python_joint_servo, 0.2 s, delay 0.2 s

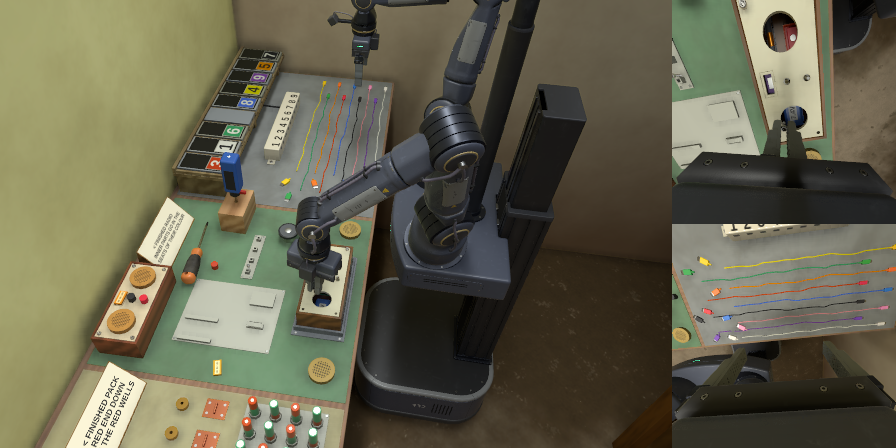R joints 21 -8 17 106 -18 81 -1, 323 -306 1092, 0 0 -100, 0 -100 0, 110. L joints 29 7 6 119 -25 49 -112, 330 365 928, 0 0 -100, -97 24 0, 8. Torso joints 495. Base. Camera 177 1069 1890, 10 -68 -72, -99 -17 2
right.servo_j([0.360, -0.145, 0.292, 1.855, -0.311, 1.410, -0.022])
right.gripper.move(0.110)
left.servo_j([0.506, 0.116, 0.096, 2.074, -0.439, 0.855, -1.954])
left.gripper.move(0.008)
torso.move(0.495)
base.move(0.000, 0.000, 0.000)

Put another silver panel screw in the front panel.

left.servo_j([0.616, 0.020, 0.011, 2.146, -0.397, 0.813, -2.169])
left.gripper.move(0.000)
